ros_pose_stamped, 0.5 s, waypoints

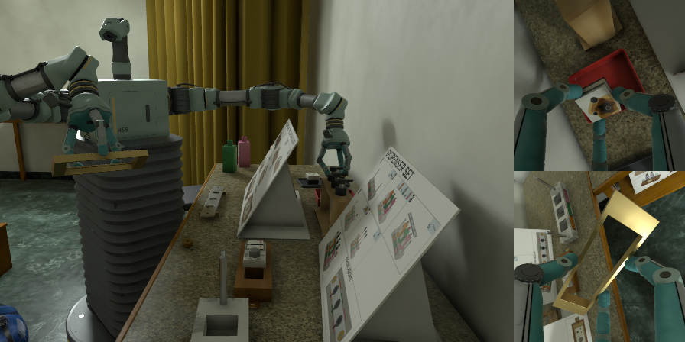R 605 -298 246, 63 -9 -77, -77 4 -64, 65, tips 0 -39 147, 32 27 149, -32 27 149. L 646 455 99, 33 -26 -91, -65 -76 -2, 47, tips 0 27 146, 29 -17 146, -29 -17 146. Base. Camera 1407 -564 430, -73 64 -25, 66 76 1
right_pose: {position: {x: 0.6049, y: -0.2975, z: 0.2462}, orientation: {x: -0.640, y: 0.690, z: -0.263, w: 0.213}}
right_gripper: {position: 0.0654}
right_thumb: {thumb_x: 0.0000, thumb_y: -0.0388, thumb_z: 0.1475}
right_index: {index_x: 0.0319, index_y: 0.0269, index_z: 0.1486}
right_middle: {middle_x: -0.0317, middle_y: 0.0269, middle_z: 0.1488}
left_pose: {position: {x: 0.6457, y: 0.4551, z: 0.0988}, orientation: {x: 0.915, y: -0.341, z: 0.204, w: 0.067}}
left_gripper: {position: 0.0467}
left_thumb: {thumb_x: 0.0000, thumb_y: 0.0270, thumb_z: 0.1456}
left_index: {index_x: 0.0290, index_y: -0.0167, index_z: 0.1464}
left_middle: {middle_x: -0.0291, middle_y: -0.0168, middle_z: 0.1464}
base: {forward: 0.0000, left: 0.0000, turn_left: 0.000}

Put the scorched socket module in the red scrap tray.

right_pose: {position: {x: 0.6053, y: -0.2982, z: 0.2456}, orientation: {x: -0.641, y: 0.689, z: -0.263, w: 0.211}}
right_gripper: {position: 0.0506}
right_thumb: {thumb_x: 0.0000, thumb_y: -0.0089, thumb_z: 0.1370}
right_index: {index_x: 0.0238, index_y: 0.0099, index_z: 0.1459}
right_middle: {middle_x: -0.0237, middle_y: 0.0099, middle_z: 0.1460}
left_pose: {position: {x: 0.6535, y: 0.4523, z: 0.0797}, orientation: {x: 0.921, y: -0.324, z: 0.206, w: 0.066}}
left_gripper: {position: 0.0315}
left_thumb: {thumb_x: 0.0000, thumb_y: 0.0233, thumb_z: 0.1444}
left_index: {index_x: 0.0080, index_y: -0.0127, index_z: 0.1394}
left_middle: {middle_x: -0.0092, middle_y: -0.0125, middle_z: 0.1394}
base: {forward: -0.0001, left: 0.0001, turn_left: 0.000}
